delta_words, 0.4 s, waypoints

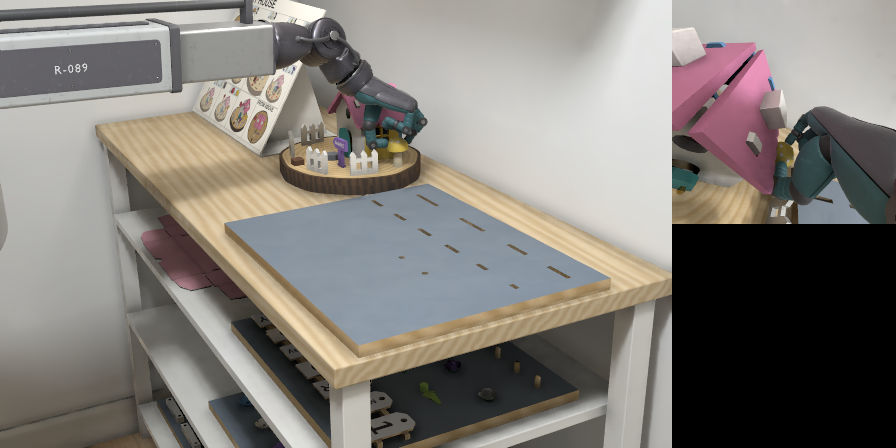R 91 442 1505, 9 100 0, 98 -9 18, 9, tips 17 26 104, 18 69 105, 7 32 70, -8 29 64, -17 31 56. Base. Camera 505, -1 36 93, 100 3 0

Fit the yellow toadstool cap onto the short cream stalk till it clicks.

R down 6 tipaway 0 close 9t501510495i501491497m500500500r500500499l501500502 B500500500
